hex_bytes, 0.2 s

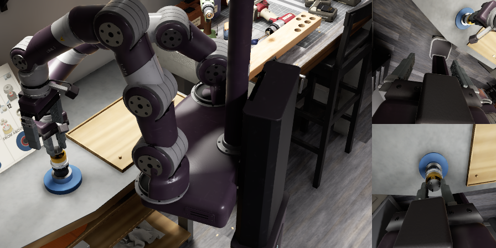R -408 1162 1282, 2 100 0, 65 -1 76, 34. L -355 910 1066, 0 100 0, 36 0 93, 94. Base. Camera 1309, -1 64 77, 100 1 0

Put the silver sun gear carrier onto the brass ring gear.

8017FE84C800800800BE3800800800800800800000800800800
